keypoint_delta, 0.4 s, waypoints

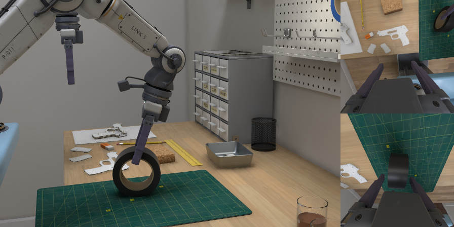R -89 306 1022, -34 94 -2, 6 0 -100, 72. L -288 143 1249, 0 100 0, 23 0 -97, 80. Camera 409, 0 20 98, 100 2 0

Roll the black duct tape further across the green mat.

R493501500509502474506502526 L500500500
